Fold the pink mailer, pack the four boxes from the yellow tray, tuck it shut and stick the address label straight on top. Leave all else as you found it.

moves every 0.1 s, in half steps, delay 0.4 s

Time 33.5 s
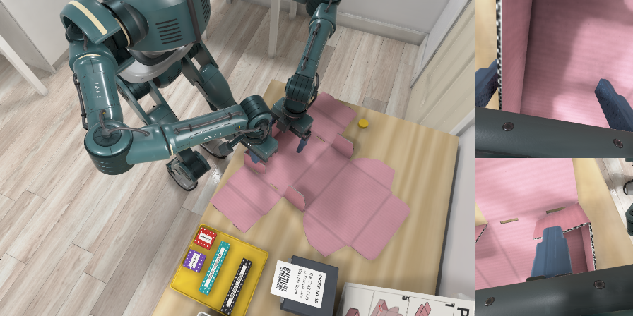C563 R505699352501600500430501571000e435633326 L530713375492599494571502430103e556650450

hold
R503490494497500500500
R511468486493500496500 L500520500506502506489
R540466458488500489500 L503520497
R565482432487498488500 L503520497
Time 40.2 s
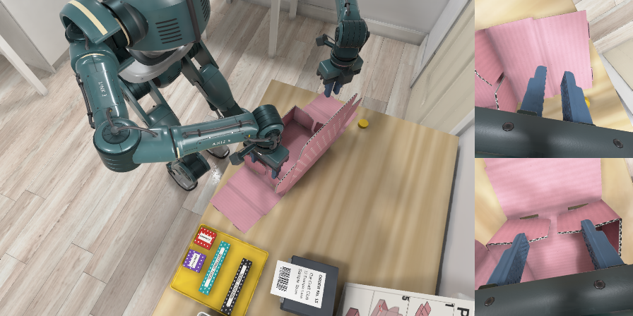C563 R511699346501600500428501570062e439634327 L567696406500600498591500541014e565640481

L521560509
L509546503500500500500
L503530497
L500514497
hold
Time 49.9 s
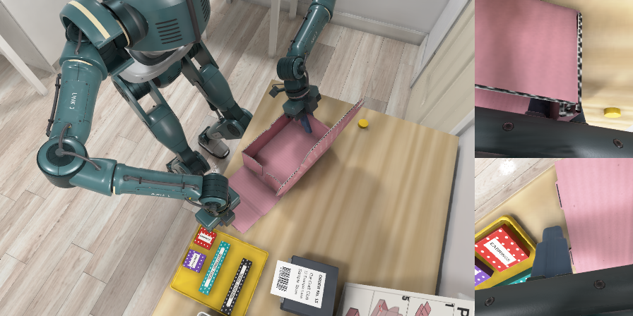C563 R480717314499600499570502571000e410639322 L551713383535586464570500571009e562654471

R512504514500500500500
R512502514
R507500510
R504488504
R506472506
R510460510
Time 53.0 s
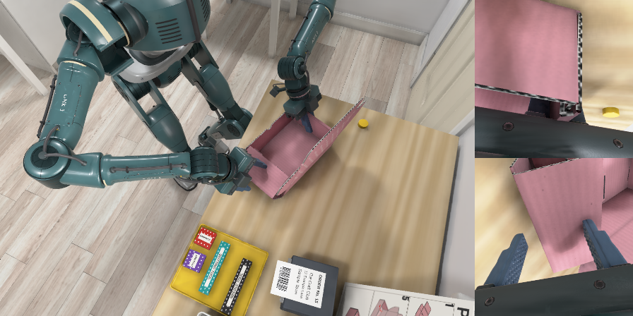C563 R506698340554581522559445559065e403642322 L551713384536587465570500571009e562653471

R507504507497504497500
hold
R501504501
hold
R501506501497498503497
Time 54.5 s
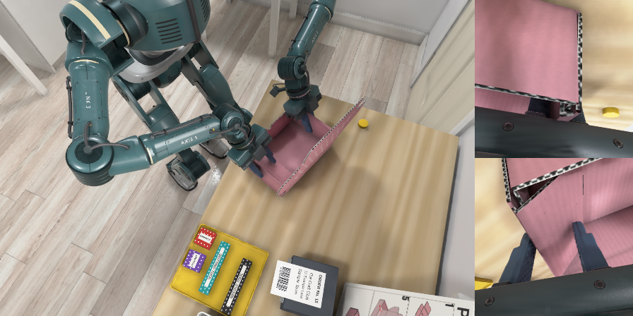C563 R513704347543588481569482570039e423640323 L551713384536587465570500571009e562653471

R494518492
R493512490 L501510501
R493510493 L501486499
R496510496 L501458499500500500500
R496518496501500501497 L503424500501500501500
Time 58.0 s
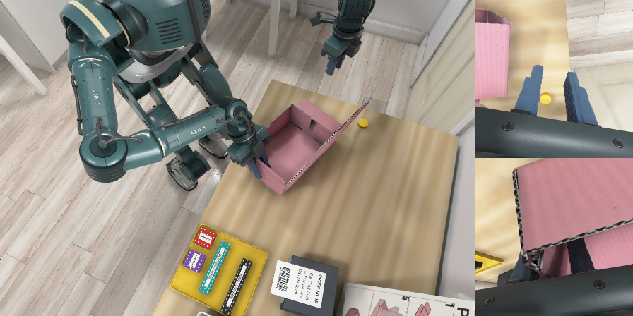C563 R510702344535587465570500571027e430639324 L564679413500600500570500571026e565635487

R441506440495422526500e418478499 L501500499
R439512439493420527500e429494501
R438520438493420527500e442506503
R438524435493418527500 L500500500
R436528433495416528500
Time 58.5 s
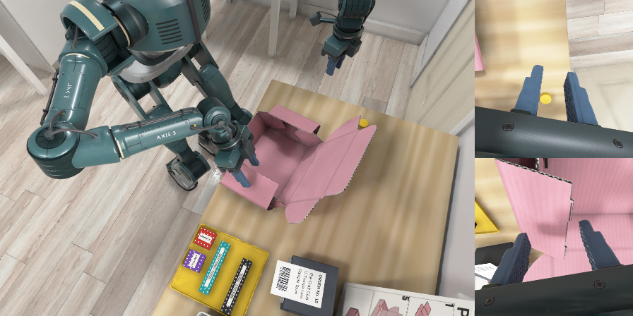C563 R500690334535591480530510595057e413627322 L564679413500600500570500571026e565634487

R435530429494414530500
R438530432493416527500
R444526437495424526500
R452520449495438523500e506498500
R465516461495452517500e506496500
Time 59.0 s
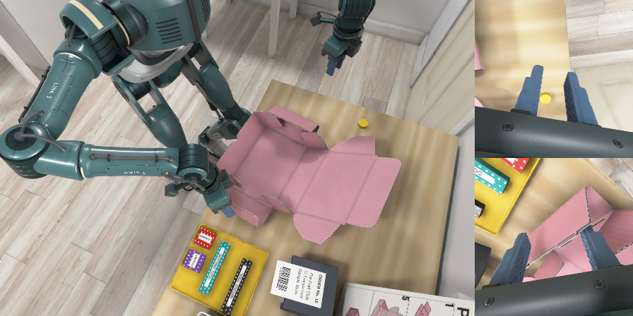C563 R483696317520598498453512588057e399628322 L565679413500600500570500571026e565634487

R478510474496468510500
R490504487499486504500
hold
hold
hold
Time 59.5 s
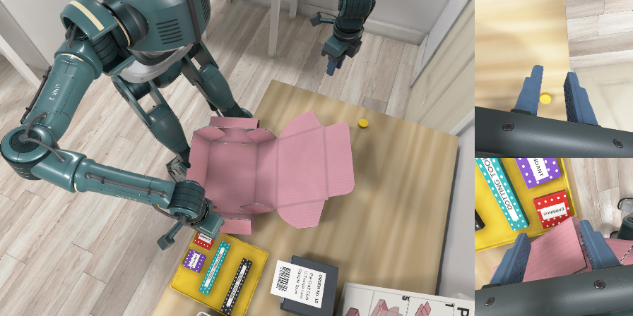C563 R471701303501600500411501546057e400629322 L565679413500600500570500571026e565634487

hold
R480488498500498497500
R457474495498494493474
R438462496497488477500
R432458504495480462500
R440468531495474453500
R452486562495474453500
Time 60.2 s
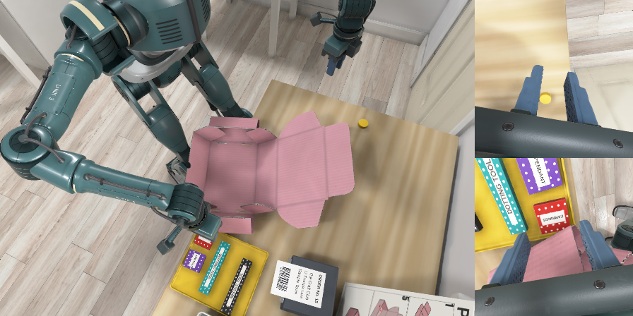C563 R469701302501600500410501543057e398629322 L565679413500600500570500571026e565634487

R465498580495474456500
R475504587495474456500
R489516584495476459500
R500524572498480465500e453518557
R511528549498488479500
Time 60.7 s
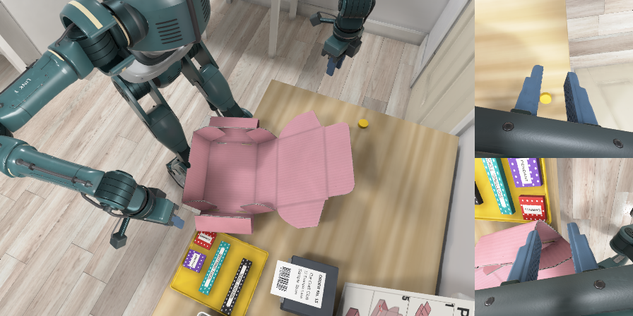C563 R453692308534594499409533525031e365633336 L564679413500600500570500571026e565634487

R516526527
R512518511
hold
R500500500
R500500500
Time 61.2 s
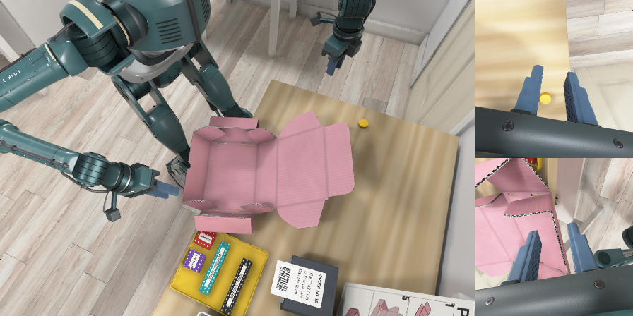C563 R451696328563578504422563507031e348638352 L564679413500600500570500571026e565634487

R503504500
R518522498
R531540497501500499484
R534544497
R527536498500500500500
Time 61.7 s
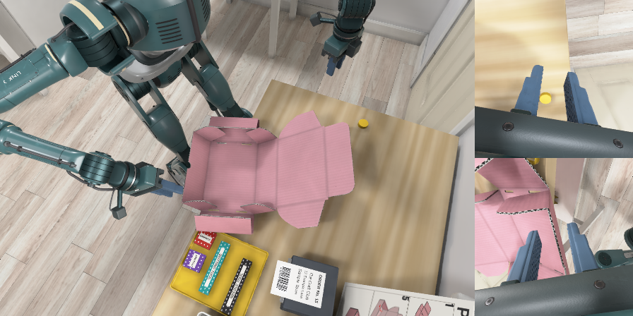C563 R452699330563578504422563507031e349638351 L565679413500600500570500571026e565634487

R517522500
R508510500
hold
hold
R500500500500500500484
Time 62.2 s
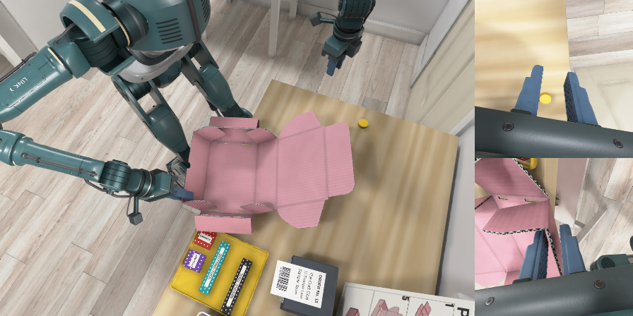C563 R460708329563577505423563507015e357636342 L565679413500600500570500571026e565634487

hold
hold
hold
hold
hold
hold
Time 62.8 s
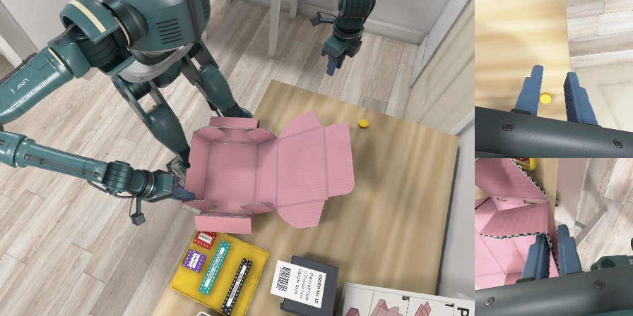C563 R460709329563577505423563507007e358636341 L565679413500600500570500571026e565634487

hold
R499500501
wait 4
R504500507500504500500
R512498514500508500500
R520498522500512500500
R529498531500516503500 L497500497500502500540
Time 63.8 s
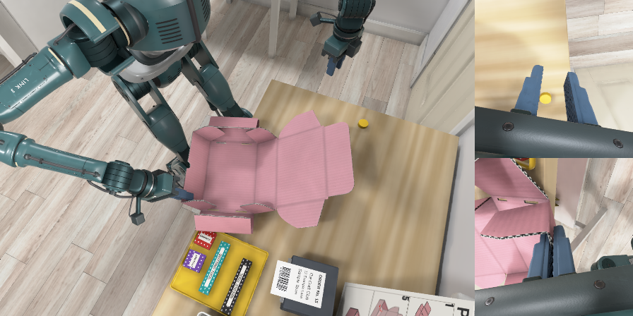C563 R460709329563577505423563507002e358636341 L565679413500600500570500571026e565634487

R536498540502520507500 L487502488500514500540
R545496546503524511500 L474506472499530501540
R555494547507528521500 L462508458496546501540
R563492547513530532500e637484429 L455510451496554501540
R567494548518528536500e662474442 L452510449496558501540
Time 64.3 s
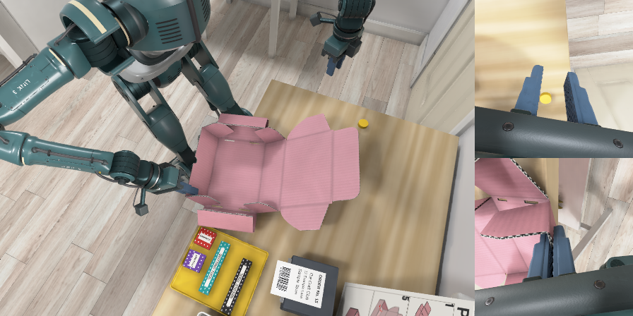C563 R464708334563578499423562515002e361636339 L564679413500600500571500571026e565634487

R567494548521528536500 L452510449496558501540
R563496547520526534500 L451510450496558501533
R560496544520524531500 L451510450494558500500
R555498539520520525500 L452510449494558500500
R549498533519518521500 L452508449496556501500e488498446
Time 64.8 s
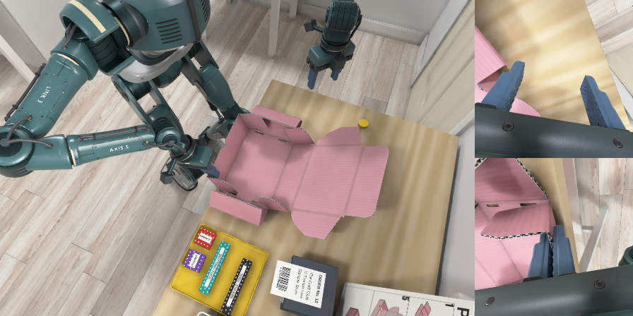C563 R479707346542591491418541539002e390633324 L554681402499600497593502536071e565636477

R537500525516514515500 L449508449496556501500
R529500519514510511500e544498509 L451508450496556501500
R520502514510508507500e530496506 L452510451494556503500
R514504508506506506500e524502507 L455510454494552503500
R507506504e513506504 L464508463496544501500
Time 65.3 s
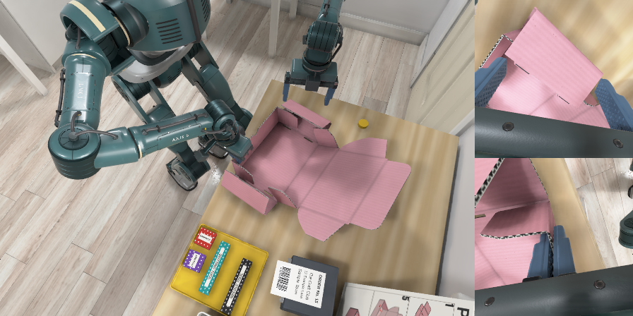C563 R494706356514599501423510562002e423630323 L541684388496600495598503482104e562637463

R504502501503500500500e504504501 L473502471497532500500
Re500502500 L486500483499516499500
L496502496
hold
L501500501499500501500
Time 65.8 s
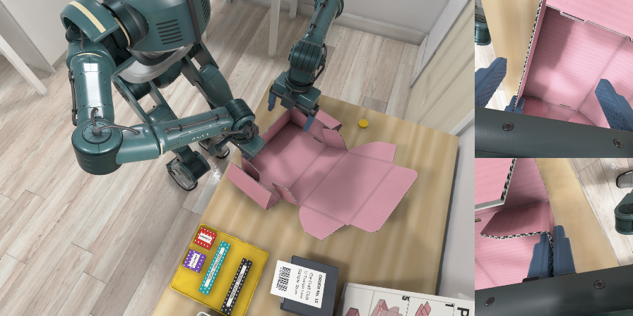C563 R499706360507600507427500568002e431630324 L529686375492599494578503437104e557639449

L500500500
hold
L501504499
L501522499
L504544499
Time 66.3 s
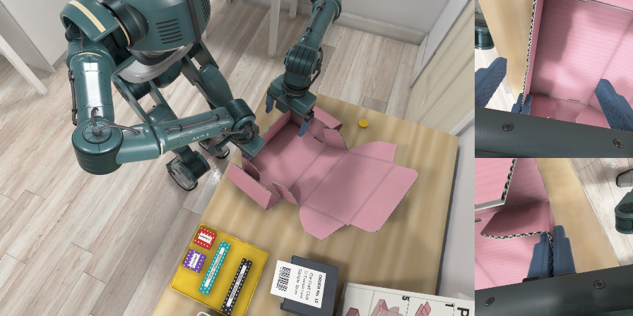C563 R499706360507599507427500568002e431629324 L527687373491599494573502432104e556638447

L507564498
L507578498
L507584496
L507582493
L507570493
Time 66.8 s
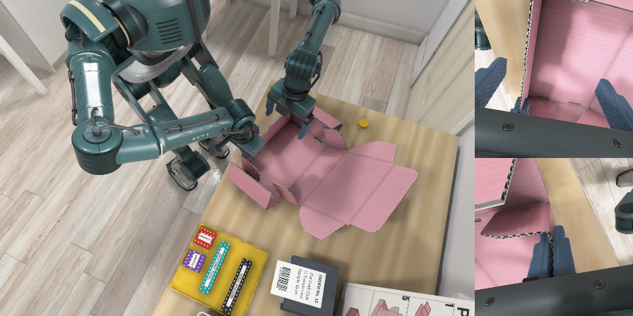C563 R499706360507599507427500568002e431629324 L527691373491599494573502431104e556641448

L507556493
L504540496
R499500501500500500519 L504526499
L503524500
hold
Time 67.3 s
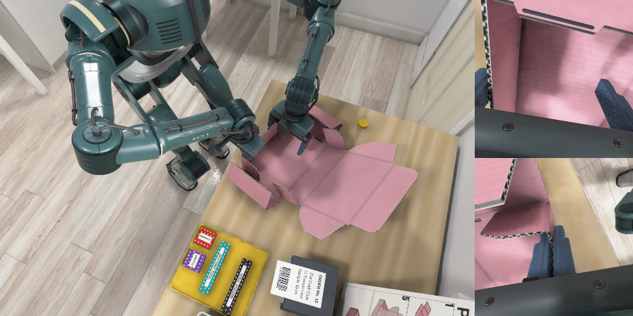C563 R499706360507599507427500568002e431629324 L529712372491599494573502432104e554652447

hold
hold
hold
R501498499
R501474499
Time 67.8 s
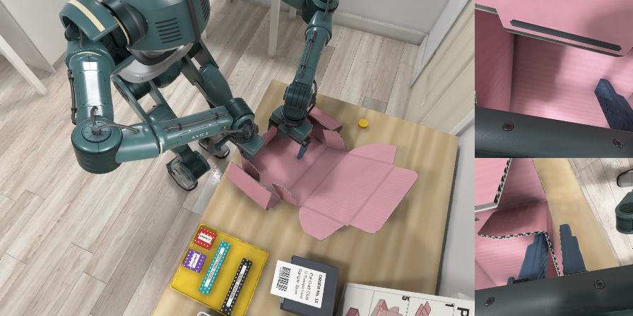C563 R499706360508599507427501569020e431629324 L530716371494599492573499432103e554653447

R504444496500500500478
R515426481496500499500
R530424465490500496500
R553452442484500493500
R569484422483502492500
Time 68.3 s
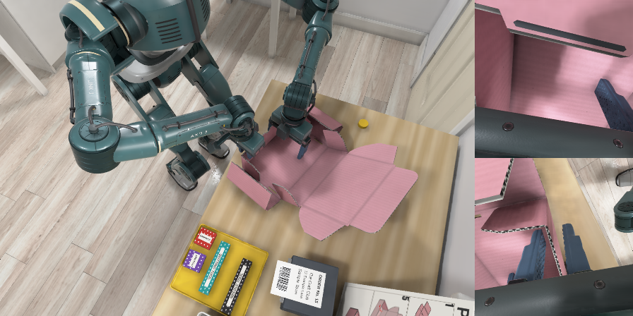C563 R499702360508599507427501569021e430628324 L530716371494599491573498432103e554654447

R576500412483502492500e540496513
R579502412483500492500
R579500412480500492500
R576504415483502492500
R565518427489502495500
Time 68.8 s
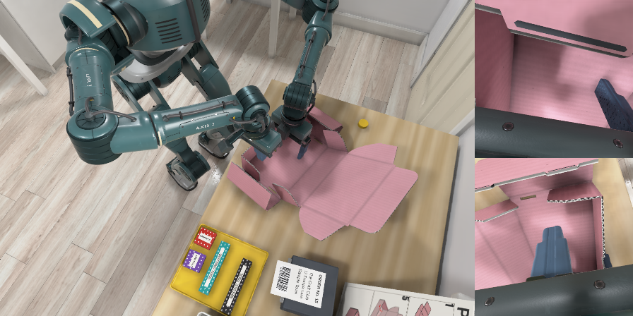C563 R511689346513599495428513569000e433622326 L530716371494599491573498432103e554654447

R550532445
R526540470e523518511
R508538491
R500524500
R500512500
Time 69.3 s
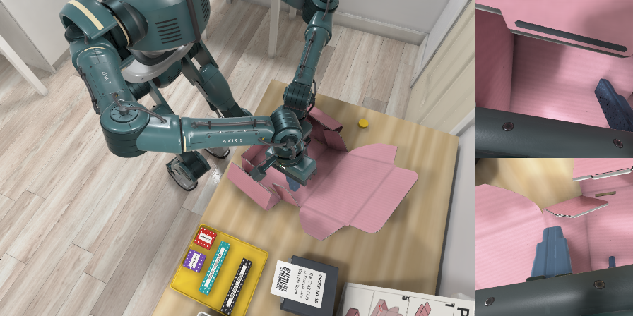C563 R530691325518597482430525567000e445625330 L530716371494599491573498432103e554654447

hold
hold
hold
hold
R504504496
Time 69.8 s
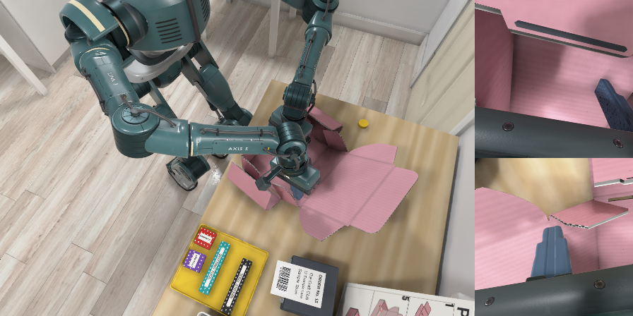C563 R532696323519597482430526566000e448628332 L530716371494599491573498432103e554653447

R504506496
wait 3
R494508500
R487512504
R479506516
R472498526
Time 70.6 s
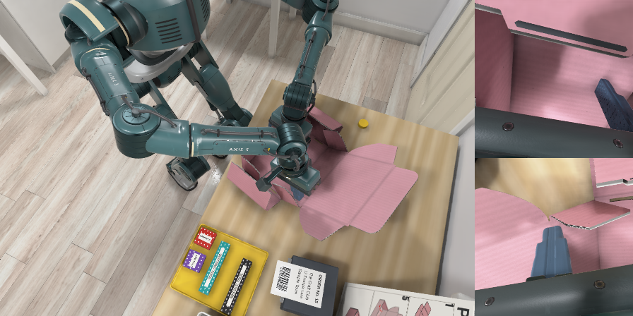C563 R532697323519597482430526566000e449629332 L530716371494599491573498432103e554653447

R464502535
R460508539
R460516539e474494489
R464522535503500503500e480496492
R474518525512500511500e496498499
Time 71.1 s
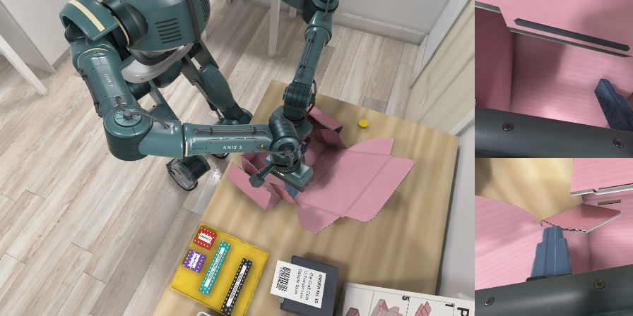C563 R528697326519596481430527566000e444627330 L530716371494599491573498432103e554653447

R483510514520500519540 Le497502494
R489504512523500522540
R489504514522500521540
R486506514516500518540
R486506514512500514540
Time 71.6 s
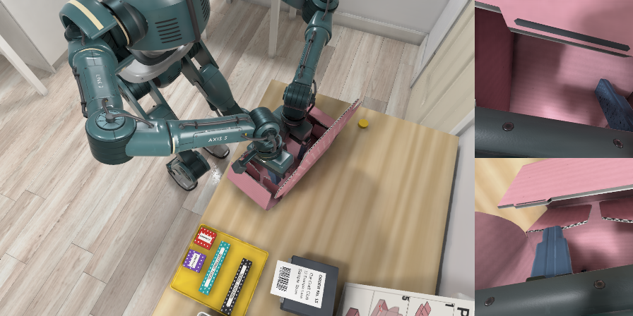C563 R518699335517597484430523567000e439626327 L530716371494599491573498432103e554654447

R485506513509500508540
R485506513504500504534
R482506513
R483508514
R489514509499500499500
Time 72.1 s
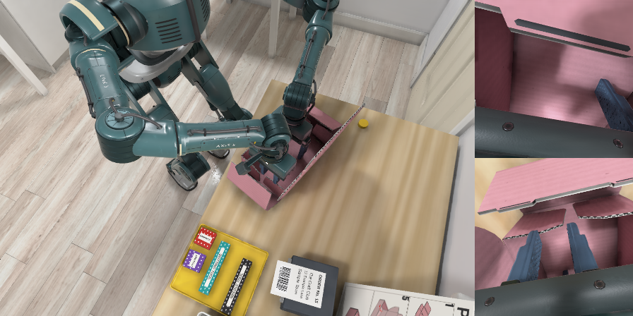C563 R514698339500600500428500569035e442627329 L530716371494599491573498432103e554652447

R496518504497500497492
R500518500
R501516499
R500518497
hold
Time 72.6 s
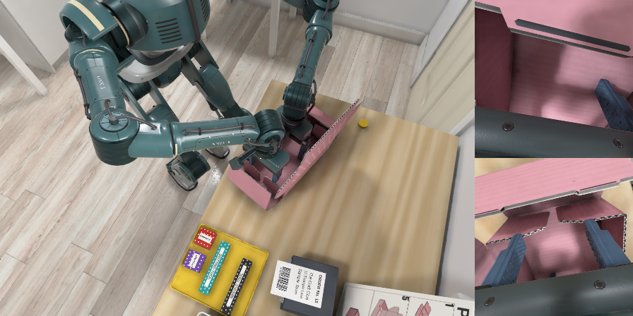C563 R510699343499600501428499569069e439627327 L530716371494599491573498432103e554652447

hold
L499506504
L497490506506502506497
R500518497 L497472506
L499454501
L500444500
L500434500501498501500
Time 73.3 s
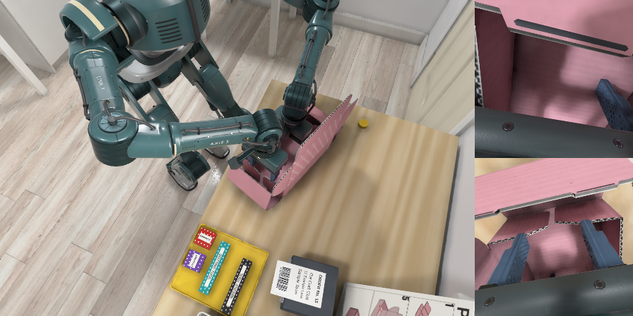C563 R510700343500600500428500569061e439628327 L530716371493599492573499431104e554652447

L500432500500494503500
L500430500499486507500
L503434503496462516500e515476522
L507438507495438526500e521484539
L523448517492428531500
